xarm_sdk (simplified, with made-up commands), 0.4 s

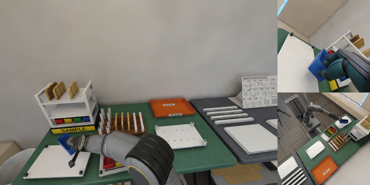R 427 443 877, 19 21 -96, 59 76 29, 0, tips 13 33 104, 18 45 105, 3 44 105. Base. Camera 29 149 1440, 85 -10 -52, -12 -99 0
arm.set_servo_cartesian([427.2, 442.8, 876.7, 163.4, 1.2, 141.6])
arm.set_gripper_position(0)
arm.move_thumb(12.7, 33.5, 103.9)
arm.move_index(17.7, 44.9, 104.9)
arm.move_middle(2.7, 44.2, 105.2)
base.move(0.0, 0.0, 0.0)

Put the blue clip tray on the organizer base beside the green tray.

arm.set_servo_cartesian([426.6, 442.9, 877.0, 163.3, 1.2, 141.6])
arm.set_gripper_position(1)
arm.move_thumb(12.9, 45.2, 99.1)
arm.move_index(17.0, 37.0, 101.6)
arm.move_middle(3.6, 38.8, 102.5)
base.move(-72.8, -77.2, 0.1)
